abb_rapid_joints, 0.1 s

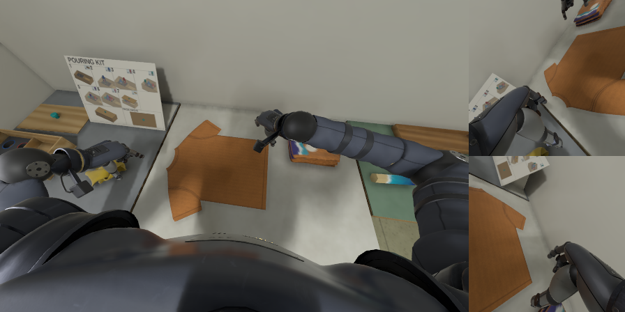R joints 64 38 -80 123 31 -73 45, 495 -54 172, 22 -10 -97, 78 61 11, 58, tips 15 -3 124, 15 96 125, 6 43 74, -10 40 66, -22 40 60. L joints -38 33 50 142 69 -81 -22, 295 383 174, 7 7 -100, -91 41 -3, 53, tips 15 0 126, 15 -93 127, 6 -43 73, -10 -40 65, -21 -39 59. Torso joints 745. Base. Head 8 60. Camera 116 9 639, 49 7 -87, 14 -99 0
T_ROB_R: MoveAbsJ [64.0,37.9,-79.6,122.6,30.8,-72.6,44.6], vmax, fine, tool0;
T_ROB_R: g_MoveTo 57.5;
T_ROB_R: Set_thumb [15.0,-2.9,124.5];
T_ROB_R: Set_index [15.3,95.9,125.5];
T_ROB_R: Set_middle [6.2,43.4,74.3];
T_ROB_R: Set_ring [-9.9,40.1,66.0];
T_ROB_R: Set_little [-21.6,39.5,59.6];
T_ROB_L: MoveAbsJ [-37.5,32.8,50.4,141.7,68.5,-81.1,-22.1], vmax, fine, tool0;
T_ROB_L: g_MoveTo 52.6;
T_ROB_L: Set_thumb [15.3,-0.4,126.3];
T_ROB_L: Set_index [15.1,-92.6,127.3];
T_ROB_L: Set_middle [6.2,-43.2,73.5];
T_ROB_L: Set_ring [-10.1,-40.1,65.0];
T_ROB_L: Set_little [-21.5,-39.4,59.0];
Set_torso [744.6];
Set_base [0.0,0.0,0.0];
Set_head [8.1,60.1];

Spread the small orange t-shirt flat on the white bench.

T_ROB_R: MoveAbsJ [60.6,41.0,-82.9,125.9,25.7,-68.0,41.1], vmax, fine, tool0;
T_ROB_R: g_MoveTo 45.3;
T_ROB_R: Set_thumb [15.1,4.1,125.5];
T_ROB_R: Set_index [15.4,88.9,126.5];
T_ROB_R: Set_middle [6.2,43.4,73.3];
T_ROB_R: Set_ring [-9.9,40.2,65.0];
T_ROB_R: Set_little [-20.9,39.5,58.6];
T_ROB_L: MoveAbsJ [-40.1,29.5,46.3,141.8,67.3,-77.3,-30.3], vmax, fine, tool0;
T_ROB_L: g_MoveTo 58.8;
T_ROB_L: Set_thumb [15.3,3.7,124.7];
T_ROB_L: Set_index [14.9,-96.9,125.6];
T_ROB_L: Set_middle [6.2,-44.1,74.4];
T_ROB_L: Set_ring [-9.7,-40.1,66.2];
T_ROB_L: Set_little [-21.3,-38.4,59.9];
Set_head [8.2,60.0];
